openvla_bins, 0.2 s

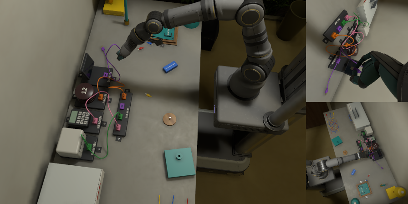R -130 -206 1050, -43 -8 90, -60 77 -22, 2, tips 15 29 90, 17 48 91, 5 38 53. Base. Camera 1047, 4 -44 -90

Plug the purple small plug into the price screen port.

100 142 145 137 113 90 0 128 129 127 128 127 127 128 128 128 128 128 128
